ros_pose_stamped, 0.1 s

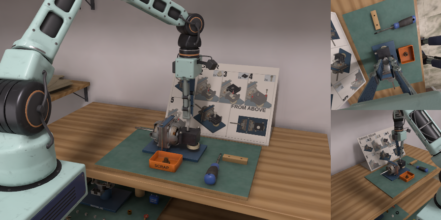R 532 -230 166, 0 -1 -100, -100 7 0, 20. Base. Camera -453 -464 533, 90 29 -34, 30 -95 0
pose: {position: {x: 0.5315, y: -0.2305, z: 0.1665}, orientation: {x: 0.680, y: -0.733, z: 0.002, w: 0.004}}
gripper: {position: 0.0202}
base: {forward: 0.0000, left: 0.0000, turn_left: 0.000}

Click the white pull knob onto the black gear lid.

pose: {position: {x: 0.5307, y: -0.2287, z: 0.1633}, orientation: {x: 0.680, y: -0.733, z: 0.007, w: 0.007}}
gripper: {position: 0.0005}
base: {forward: -0.0001, left: 0.0000, turn_left: 0.000}
